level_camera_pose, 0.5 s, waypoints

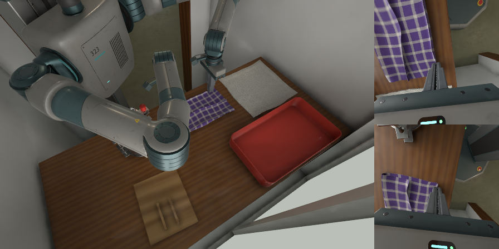R -98 713 525, -1 100 -1, -48 1 88, 2. L 89 714 633, 0 100 -1, -47 1 88, 2. Base. Camera 1527, -3 86 52, 100 3 0
R475678381499600499452501588002 L522678408500600499453501588002 B500500500

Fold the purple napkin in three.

R476678381498600498452501588001 L523678408500600499452501588001
